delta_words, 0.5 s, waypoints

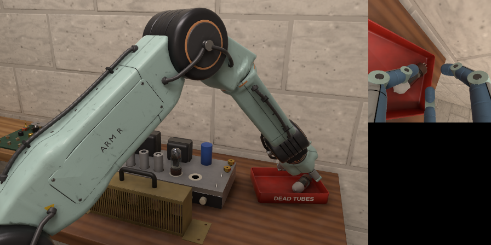R 341 446 802, 47 60 65, 88 -40 -26, 42, tips 0 -29 146, 26 14 147, -25 15 146. Base. Camera 1408, 0 37 93, 100 0 0

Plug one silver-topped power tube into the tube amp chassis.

R left 103 up 67 away 17 tipnear 2 ccw 18 tipright 3 open 1t500500500i500500499m500500500 B500500500
